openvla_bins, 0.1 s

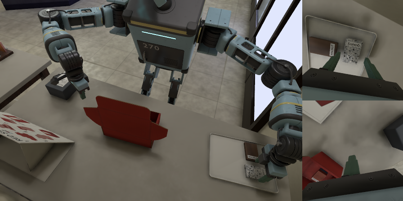R -328 -21 851, -5 65 76, -68 -58 45, 0. L 453 289 733, -4 65 76, -22 74 -64, 72. Base. Camera 778, 4 -65 -76

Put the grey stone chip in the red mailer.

128 128 128 128 128 128 1 129 130 133 128 128 128 168 128 128 128
